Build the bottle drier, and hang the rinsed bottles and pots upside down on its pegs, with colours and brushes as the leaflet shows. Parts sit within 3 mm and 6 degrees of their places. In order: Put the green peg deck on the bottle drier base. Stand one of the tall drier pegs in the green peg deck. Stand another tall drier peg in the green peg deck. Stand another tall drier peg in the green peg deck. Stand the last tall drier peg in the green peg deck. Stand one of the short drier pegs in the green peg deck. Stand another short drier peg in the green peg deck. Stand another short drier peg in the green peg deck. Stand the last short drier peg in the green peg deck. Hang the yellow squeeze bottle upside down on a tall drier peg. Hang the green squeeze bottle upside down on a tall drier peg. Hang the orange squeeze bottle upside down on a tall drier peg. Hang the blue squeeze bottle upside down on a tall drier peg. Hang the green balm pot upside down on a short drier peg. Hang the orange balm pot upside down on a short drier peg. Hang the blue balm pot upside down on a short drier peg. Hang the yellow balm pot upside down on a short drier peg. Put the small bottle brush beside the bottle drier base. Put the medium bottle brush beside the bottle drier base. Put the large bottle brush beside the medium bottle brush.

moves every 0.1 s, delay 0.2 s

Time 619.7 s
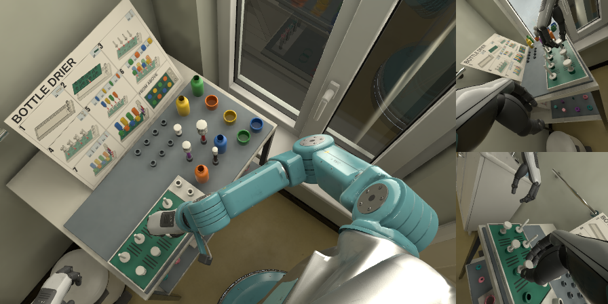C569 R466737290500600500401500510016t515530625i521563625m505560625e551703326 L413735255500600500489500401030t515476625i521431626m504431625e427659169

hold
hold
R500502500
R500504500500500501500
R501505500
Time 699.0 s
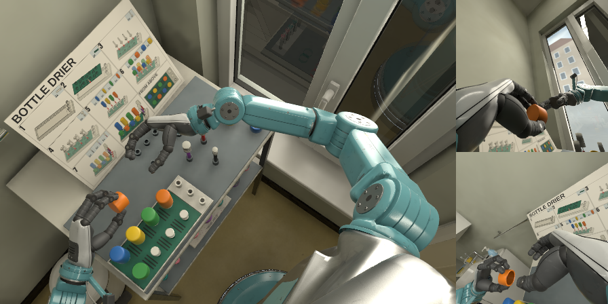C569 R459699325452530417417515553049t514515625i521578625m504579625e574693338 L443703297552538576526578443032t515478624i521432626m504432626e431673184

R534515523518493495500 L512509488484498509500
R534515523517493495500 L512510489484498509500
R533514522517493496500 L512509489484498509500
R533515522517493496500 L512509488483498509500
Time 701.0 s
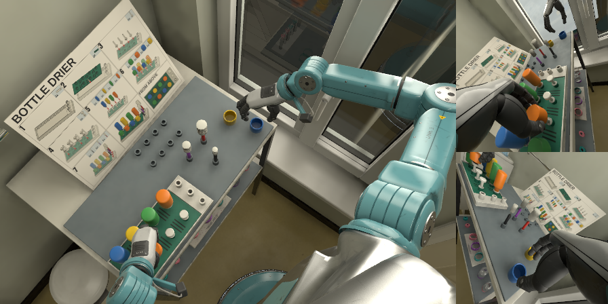C569 R523738368499600497401500512049t515515625i521578625m504579625e607669338 L459732279500600501515501401032t515478624i521432626m504432626e432672189

hold
hold
hold
R500508500 L501506500500500502500
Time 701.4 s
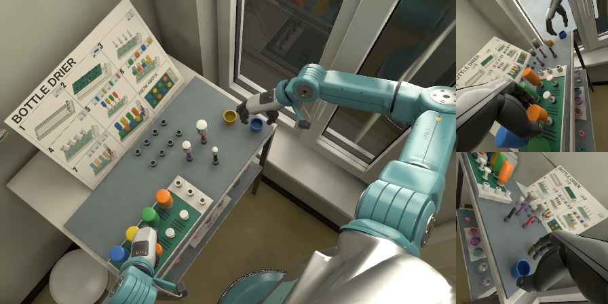C569 R523743368500600500401500511049t515515625i521578625m504579625e607671337 L459732279500600501515501401032t515478624i521432626m504432626e432672189

R500515500 L501512500499500503500t501493500m501504499
R499516500 L501516500
R499512500 L500517500
R500507500 L500513500
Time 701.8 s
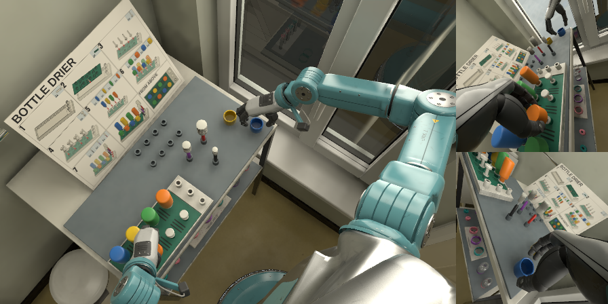C569 R523747368500600500401500511049t515515625i521578625m504579625e606674336 L459736279497600500515500401032t515479625i521432626m504432626e433674190

R501503500 L500508500
hold
hold
L500501500
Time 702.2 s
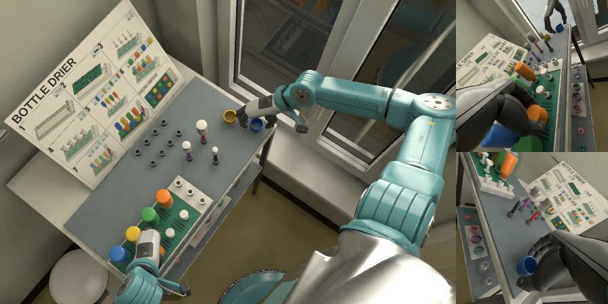C569 R523749368500600500401500511049t515515625i521578625m504579625e605675336 L459739279497600500515500401032t515479625i521433626m504432626e434677190

Le499498501
hold
hold
hold
Rt501507500i500495500m500495500 Lt501496499i500502499m500501499
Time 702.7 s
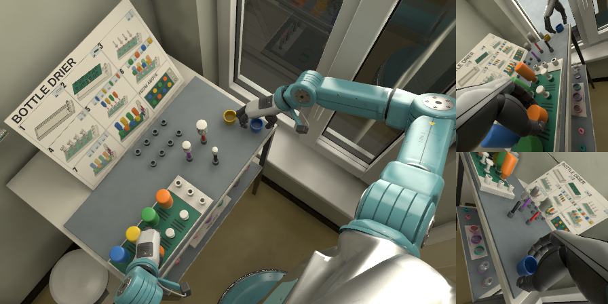C569 R523749368500600500401500511049t515515625i521578625m504579625e605675336 L459739279497600500515500401032t515479625i521433626m504432626e433676190

Lt501500500i500501500m500501500
Rt500507500i500495500m500495500 Lt500501500i500499500m500499500
Rt500506500i500495500m500495500 Lt500502500i500498500m500498500
Rt500505500i500495500m500495500 Lt500502500i500497500m500497500
Rt500505500i500495500m500495500 Lt500503500i500497500m500497500
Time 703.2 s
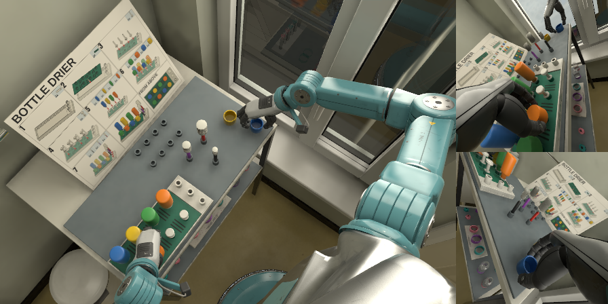C569 R523749368500600500401500511037t515521625i521573625m504573625e605675336 L459740279497600500515500401034t516480625i522432626m504431626e433676190

Rt500502499i500499499m500499499 Lt500507500i500491500m500491500
Rt500507498i500497499m500499499 Lt500508500i500489500m500489500
Rt501509498i500496499m500499499 Lt500505500
hold
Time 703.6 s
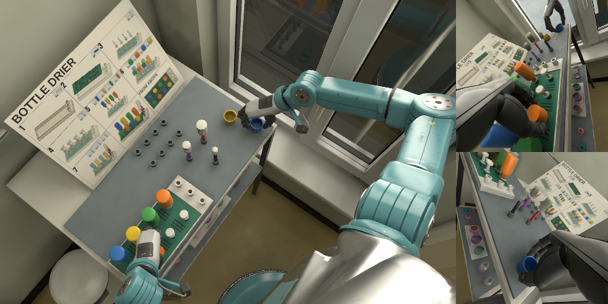C569 R523749368500600500401500511033t515523625i521571626m504570626e605675336 L459740279497600500515500401042t516484625i522427626m504427626e433676190

Rm500497499
Lt500499500
R500495500 L500495500501500500500
R500486500499500500500 L500486500503500499500
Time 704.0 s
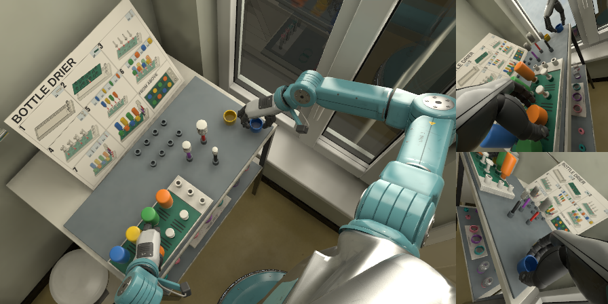C569 R523749368500600500401500511032t515524624i522571625m504571625e605675336 L459740279497600500515500401055t515489625i522419626m504418626e433676190

R500474501495502501500 L499479499507501496500
R500463502489504502500 L498478498511502493500
R498458501485506503500 L498478498515503492500
R495459498483507504500 L498479498516503491500
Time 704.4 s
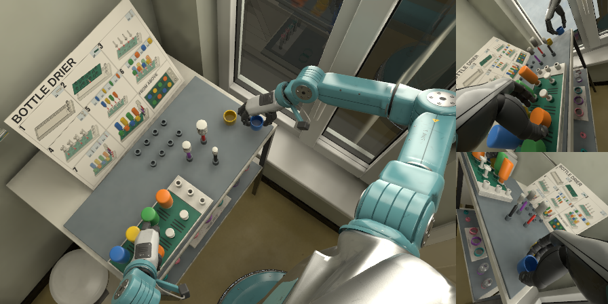C569 R523743368499600497401500512032t515524624i522571625m504571625e606672337 L459735280500600505515505401054t515488625i522419626m504418626e432675187

R488465493482507505500e497493505 L497480498516502491500
R480474488482507504500e492492509 L495481500516502491500
R472481483482507504500 L493483502516503491500
R466485479482507504500 L490484504517503490500
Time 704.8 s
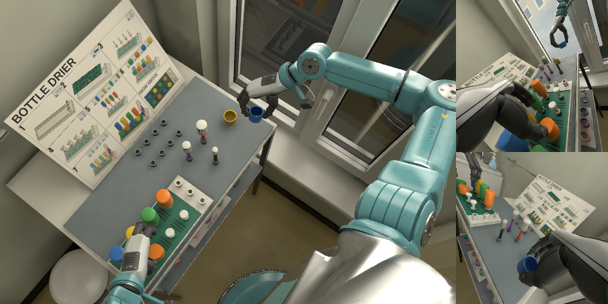C569 R520727366492596475402498521032t515524624i522571625m504571625e607667339 L458725280512596526513524404054t515488625i522419626m504418626e432674175

R464487476483506505500 L488486506517503490500
R464488476483506505500 L487488508516502491500
R464489476482507505500 L486488509516502491500
R464489476482507504500 L485489509516503491500
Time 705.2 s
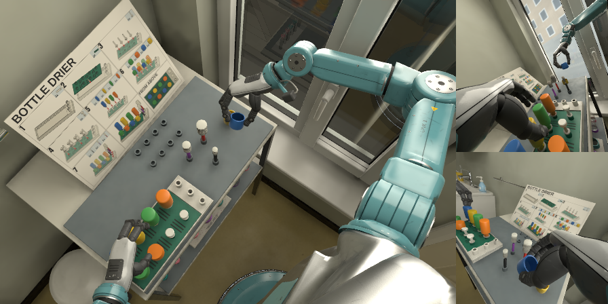C569 R506719357483586452405499531032t515524624i522571625m504571625e601667343 L455718282526584547514545412054t515488625i522419626m504418626e432674169

R464489475483507504500 L484488510517503491500
R463489475483507505500 L485488510517503491500
R464490475483507505500 L485489510516502490500
R464489475483507505500 L485490510516502491500
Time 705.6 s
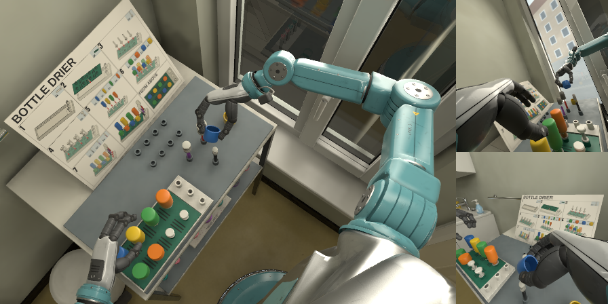C569 R491714346473570434409503540032t515524624i522571625m504571625e593675343 L449713286538567564518562424054t515488625i522419626m504418626e431671171

R464489475483507505500 L485490510517503491500
R464489475483507504500 L485489510517503491500
R464490475483507504500 L486490511516502491500
R464489475482508505500 L486490511516502491500
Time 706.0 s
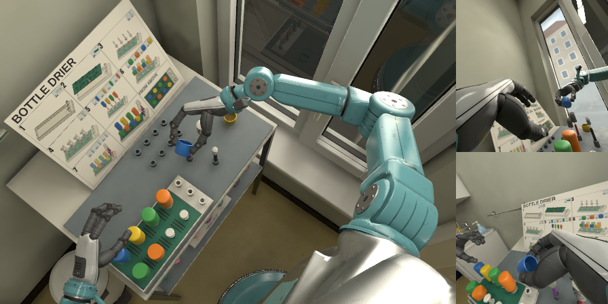C569 R475709335462550422413508548032t515524624i522571625m504571625e584685341 L443707291549544575524576439054t515488625i522419626m504418626e431674179

R464490474482508505500 L486489511516502490500
R464490474483507504500 L485489511516502490500
R465490475483507504500 L489491512514502492500
R466490476484507504500 L496494513511502495500
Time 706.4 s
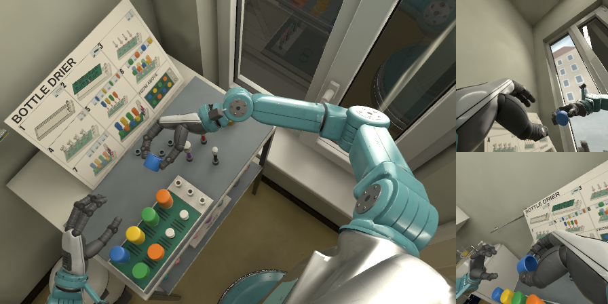C569 R459703324451526417417516554032t515524624i522571625m504571625e574693337 L437702296556519581533584457054t515488625i522419626m504418626e435680190

R472492479487506504500 L500496511507501497500
R481494485491504503500
R489497491494502501500e492502496 L500500502
Rt500506499i499495499
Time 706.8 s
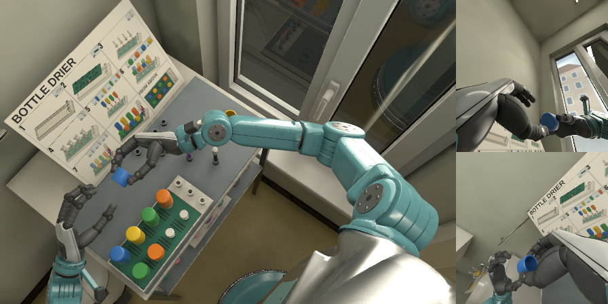C569 R444698313442503418421524557032t515524624i522571625m504571625e562701331 L435698301559500581540587470054t515488625i522419626m504418626e443685204

hold
hold
hold
hold
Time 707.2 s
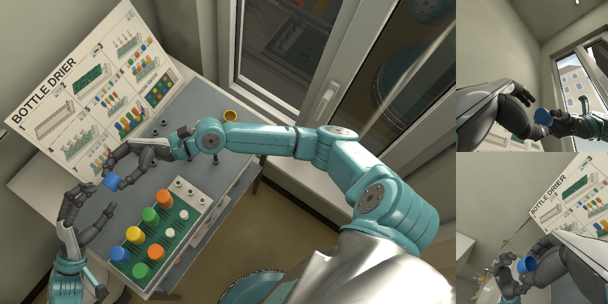C569 R442697312441500419422526557032t515524625i521571625m504571625e561700331 L435698301559500581540587471054t515488625i522419626m504418626e443685205

L502498505499500500500t500495500i500505500m500506500
L505497510498500501500
L509497513i500505500m500506500
L510499514t500496500i500506500m500506500
L509500512t500495500i500506500m500506500
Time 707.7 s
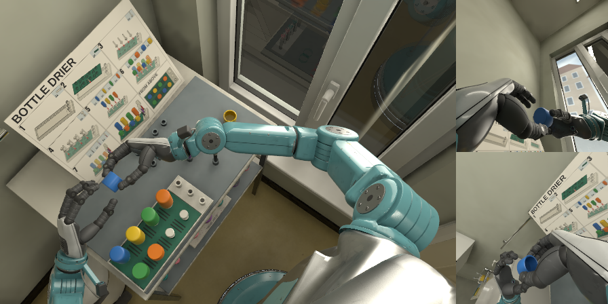C569 R442697312441500419422526557032t515524625i521571625m504571625e561700331 L436697304559502581539587469046t516484625i522423626m504423626e443684206

L506500508t500495500i500506500m500506500
L503500504t500494500i500506500m500506500
Lt499494500i500506500m500501500
Lt499498499i500502499m500501499
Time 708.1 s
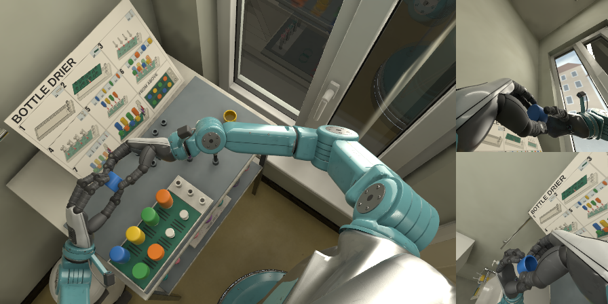C569 R442697312441500419422526557032t515524625i521571625m504571625e561700331 L439697308559502581539587469036t516479625i521429626m504429626e445684209

Lt500494498i499503499m500503499
Lt501493498i499504499m500504499
Lt501494499m500503499
Li500504499
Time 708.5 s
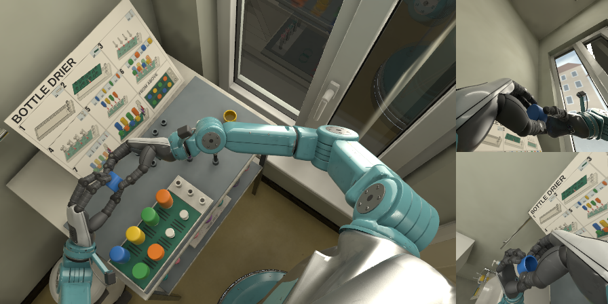C569 R442697312441500419422526557032t515524625i521571625m504571625e561700331 L440697308559502581539587469032t515478625i521431626m504430626e445684209

Lt500495499
hold
hold
Rt500504500i500498500m500499500
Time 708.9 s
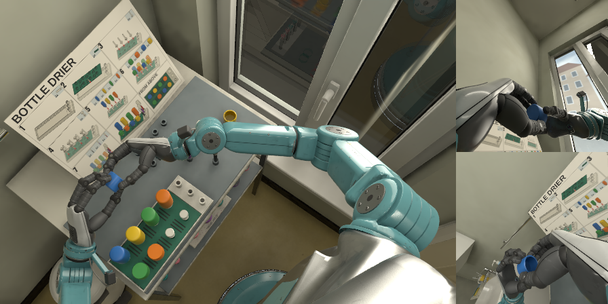C569 R442697312441500419422526557032t515524625i521571625m504571625e561700331 L440697308559502581539587469032t515478624i521431625m504431625e445684209

R500500500499500499500t501500500i500499500m500499500
Rt500499500i500501500m500501500
Rt500498500i500502500m500502500
Rt500498500i500503500m500503500
R501500501t500497500i500503500m500503500 L499500499
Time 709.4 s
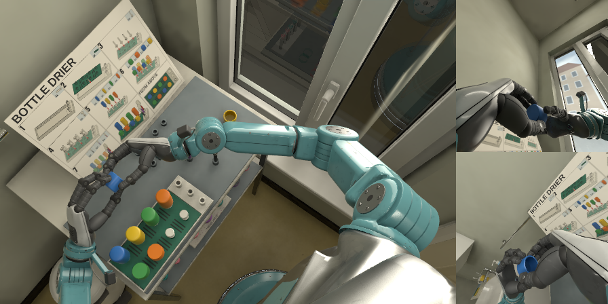C569 R442697312441500419422527556036t515522625i521572625m504572625e561700331 L440697308559502581539587469032t515478624i521432625m504431625e445684209

R505500507501500500500t500493500i500506500m500506500 L495499494499500500500
R511501514503500500500 L492496489498499501500
R519505521508498499500 L494490491493499504500
R525508527514496496500 L499486494488498507500
R527510529517494494500 L507492495485498508500t500493499
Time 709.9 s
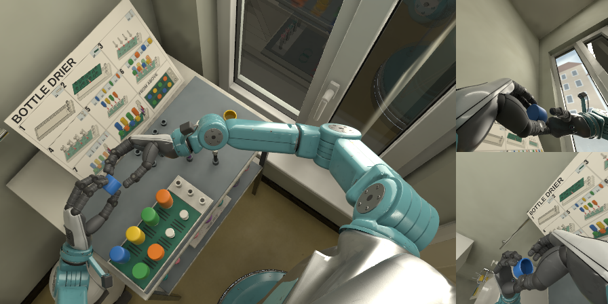C569 R445698316442502419422526557047t514516625i521578625m504578625e565698333 L437696305558505581539586467032t515478624i521432625m504431625e440682202

R528510529518494494500 L513502493484498509500t500492499
R528511529518494494500 L516509492483498509500i500504499
R528511528518494494500 L517512492483498509500
R527511528518494494500 L518513493484498509500m500503499
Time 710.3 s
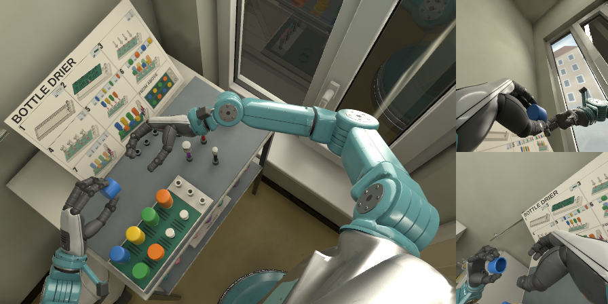C569 R457703328449527418419518556049t514515625i521579625m504579625e573691339 L441695303554529579530581450032t515478624i521431625m504431625e433674189

R527512528518494493500 L518512493484498509500
R528511528518494493500 L518512493483497509500
R528511528518494494500 L518513493483497509500
R528512528519494494500 L518513494483498509500
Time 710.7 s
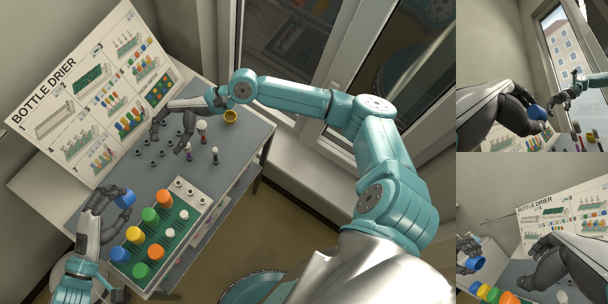C569 R468708338458549423416512553049t514515625i521579625m504579625e578686342 L447701300547551572523572434032t515478625i522432625m504431625e431672183

R527512528519494494500 L518513494483498509500
R527511527518494494500 L518513494484498509500
R527512526518494494500 L518514493483498509500e503507503
R528512527518495493500 L518514494483498509500e503506508
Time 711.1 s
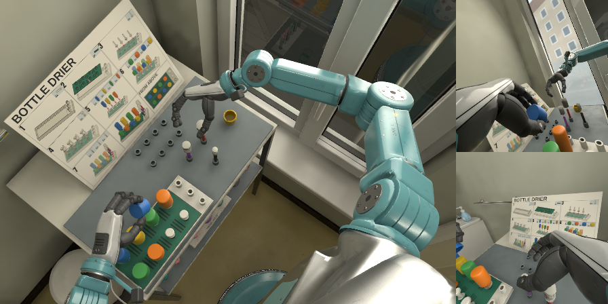C569 R481714352471573439412505548049t514515625i521579625m504579625e585677345 L455708296534575556517554418032t515478625i522432625m504431625e431671180

R528512527518495493500 L518514494483498509500e502503513
R527512527518494494500 L518514495484498509500e501500518
R526513526518494494500 L516514496484497509500
R523517522518494494500 L513516497483497509500
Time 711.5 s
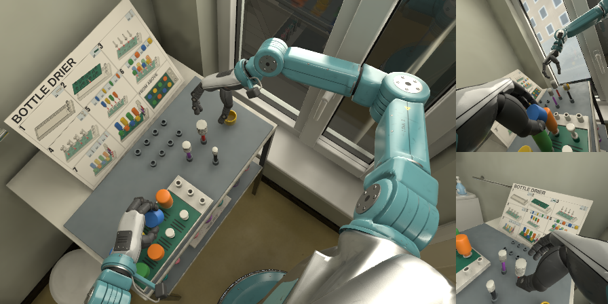C569 R492719363481588456409502542049t514515625i521579625m504579625e589672346 L461714293524589540514538408032t515478625i522432625m504431625e431673183

R519523516518494493500 L510519498483498509500
R511531509519494493500 L506522500483498509500
R504536503518495494500 L503522502484498509500
R501534499513496496500 L501522502488498507500
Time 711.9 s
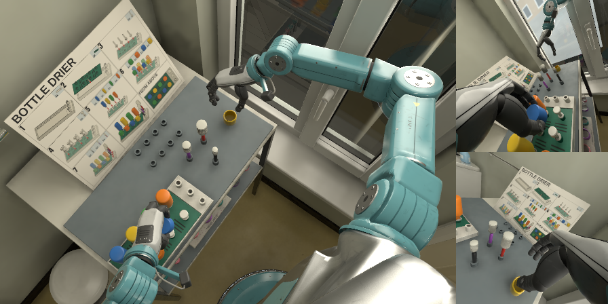C569 R503729374494598482406500533049t514515625i521579625m504579625e593668346 L467722291509598515514514402032t515478625i522432625m504431625e433672196

R500528498509497497500 L501520501493499504500
R500517498 L501512500497500502500
L500505500499500501500t501495499i499503500m500502500
L500501500
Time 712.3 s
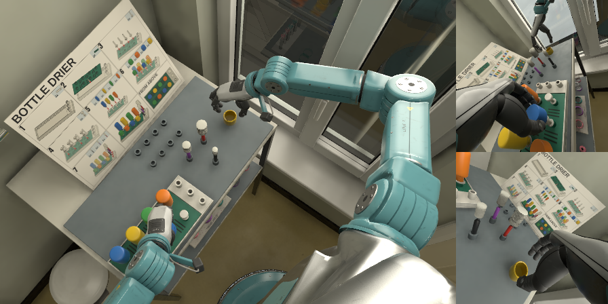C569 R504741374500600498404500528049t514515625i521579625m504579625e592673345 L467730291501600501515501401032t515478625i522432625m504431625e435673202

hold
Li500504499
hold
hold
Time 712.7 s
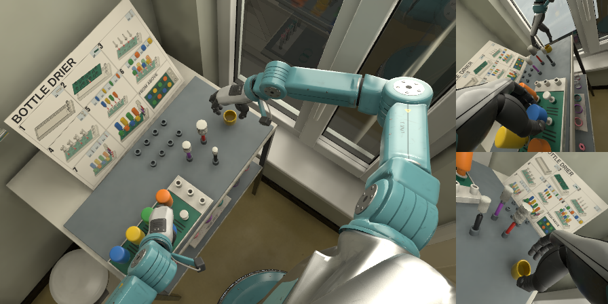C569 R504742374500600500404500528049t514515625i521579625m504579625e592674344 L467732291500600500515500401032t516478624i521431626m504431626e436673203

R500508501 L500506500501500501500
R500516502 L500512499502500501500
R499517501 L500516499e503507498
R499513500 L500516500e503506500
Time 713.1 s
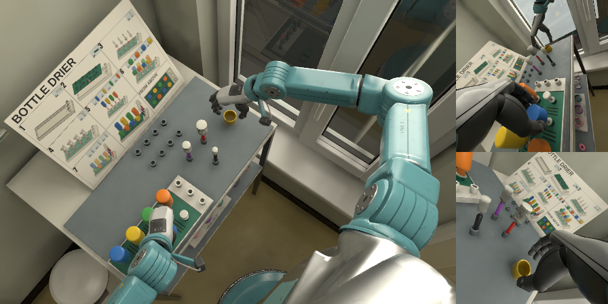C569 R504743374500600500404500528049t514515625i521579625m504579625e591675344 L467732291499600500515501401032t516478624i521432626m504431626e436674203

R500507500 L501513500
L501509500
R500500500
hold
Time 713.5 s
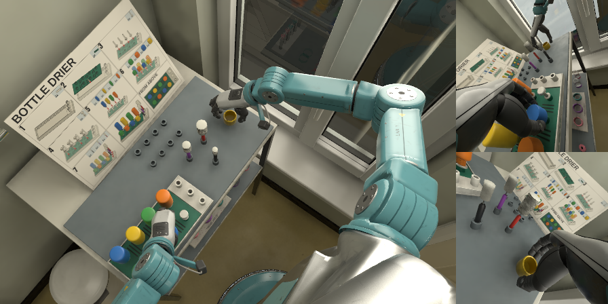C569 R504749374500600499404500528049t514515625i521579625m504579625e590678343 L467739291499600502515502401032t516478624i521432626m504431626e437677202

hold
hold
Rt501508500i500495500m500495500 Lt500497500i500502500m500501500
Lt500499500i500501500m500501500
Ri500495500m500495500 Lt500501500i500499500m500499500
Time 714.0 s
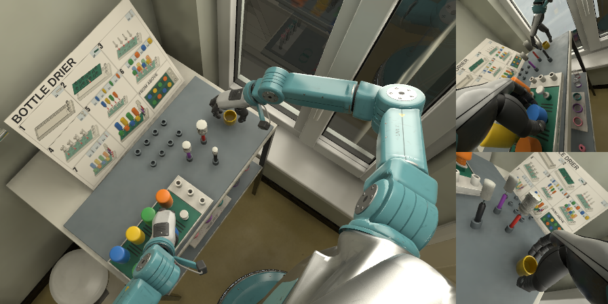C569 R504749374500600500404500528049t514515625i521579625m504579625e590678343 L467740291499600502515502401032t516478624i521432626m504431626e437677202

Rt500506500i500495500m500495500 Lt500502500i500498500m500498500
Rt500505500i500495500m500495500 Lt500502500i500497500m500497500
Rt500500499i500499500m500495500 Lt500503500i500497500m500497500
Rm500495500 Lt500508500i500491500m500491500
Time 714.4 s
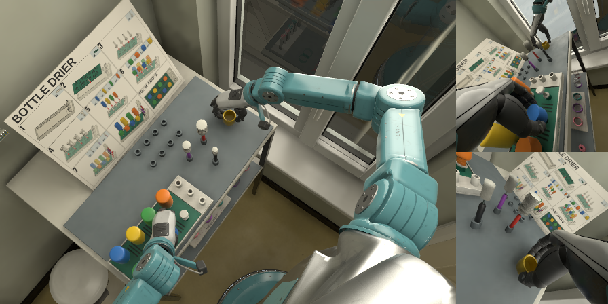C569 R504749374500600500404500528034t515523625i521573626m504572625e590678343 L467740291499600502515502401036t516480625i521430626m504429626e437677202

Rt500506499i500497500m501500500 Li500490500m500490500
Rt500511498i500494499m501500499
Rt500509499i500496499m500501499
Rt500507499m500498499 Lm500500499
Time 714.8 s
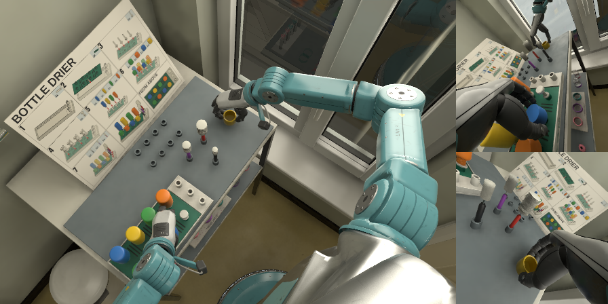C569 R504749374500600500404500528033t515523624i521572626m504570626e590678343 L467740291499600502515502401052t516487625i522420626m504420626e437677202

Rt501506499
R500495500i500495499 L500495500501500500500
R500485500499501501500 L499486499502500499500
R500472501495502502500 L499479499506501497500
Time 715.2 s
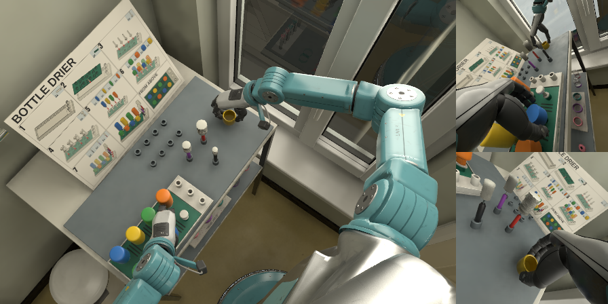C569 R504749374500600499404500528032t515525624i521572625m504571625e590678343 L467740291499600502515502401055t516488625i522419626m504419625e437677202

R501460502488504504500t501507499 L499477498511502494500
R501453503484505505500 L498478498515502491500
R500451502482505506500 L497479497516503491500
R497455498481505506500t501508498i499494499 L496479498516503491500
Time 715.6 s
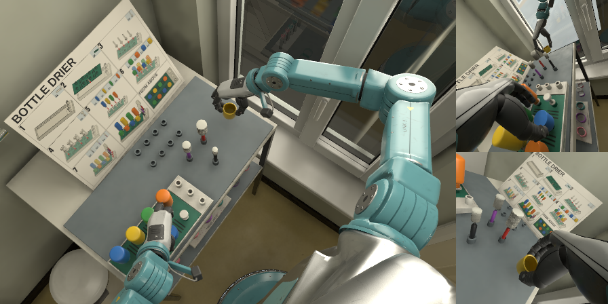C569 R504736375496599489405500532032t515524625i521572625m504570625e592672345 L467731291505599513514512402055t516488625i522419626m504419625e435676197

R492461494481506506500e500489504 L494480499516503491500
R485469487481506506500 L491483500516503491500e498501476
R479478479482506506500i500494499 L487485501516502491500e499501479
R473485473482505507500 L485487502516502491500e501501482
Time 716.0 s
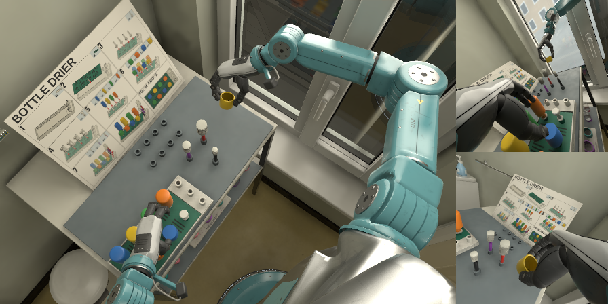C569 R500716371484591461408502540032t516525624i521572625m504570625e593665348 L465721291520590538513536407055t516488625i522418626m504419625e433678182

R469489470481505507500 L483488502516503490500
R467491468481506506500 L480488503517503491500
R466493467482506506500 L480489503517502491500
R467492466482506506500 L481489503516502491500
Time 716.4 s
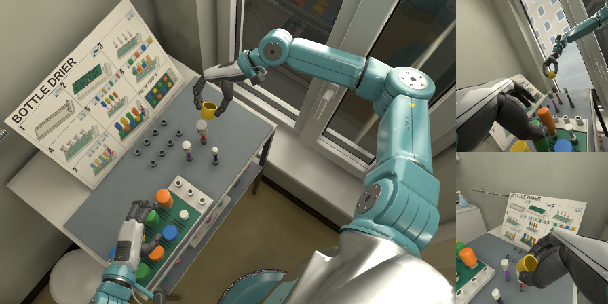C569 R489711360474577442411504546031t516525624i521572625m504570625e589670347 L459716292532578554515552416055t516488625i521418626m504419625e433677178

R467493466482506506500 L481489503516502491500
R467492467482506507500 L480489504516503491500
R467493467482506507500 L480490504516503491500
R467493466482506506500 L481489504516503491500
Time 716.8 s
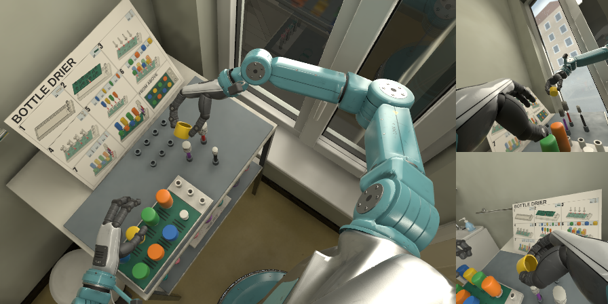C569 R473706343461554426415510552031t516525624i521572625m504570625e581680345 L450710294544556570521570431055t516488625i521418626m504419625e433678178

R467493465482506506500 L482490504516502491500
R467492465482506507500e480520490 L482490504517502491500
R467492465481506507500e479520488 L481490505517502491500
R467493466482506506500 L481489505516502491500
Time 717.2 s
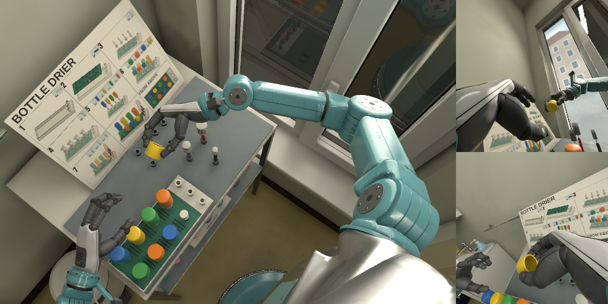C569 R458702328451530418419517556031t516525624i521572625m504570625e573689340 L443704296553532579529581448055t516488625i521418626m504419625e436682184

R468493467483505506500 L481489505516503491500
R474495472486504505500 L486491506514502492500
R482497480490504503500 L493494509510501494500
R490498489494503502500 L499496509506501496500
